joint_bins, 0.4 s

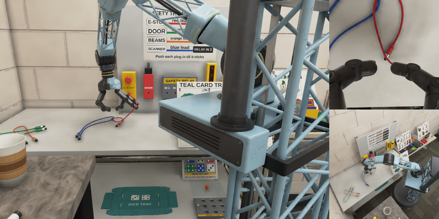R joints -29 55 -28 88 27 50 109, 770 115 86, -10 -6 -99, -46 -88 10, 22, tips 0 -24 158, 30 125 156, 0 21 160, -30 121 160. Torso joints 582. Camera -358 591 474, 77 -56 -30, -58 -81 1

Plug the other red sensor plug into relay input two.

128 128 128 128 128 128 128 36 128 128 128 128 128 128 128 128 128 128 133 122 128
